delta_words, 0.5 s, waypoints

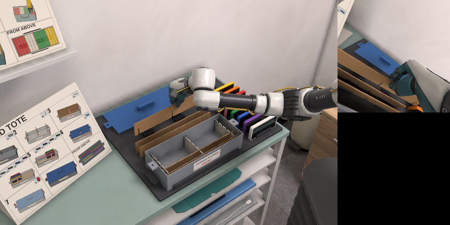R 22 943 1103, -6 99 9, -57 -11 82, 0, tips 15 42 124, 24 53 125, 6 54 125, -10 41 57, -21 41 52. Base. Camera 1106, -1 67 75, 100 1 0

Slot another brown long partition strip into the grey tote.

R right 70 up 5 near 105 tipaway 0t507542474i493477488m498479487r500502499l500500500 B500500500
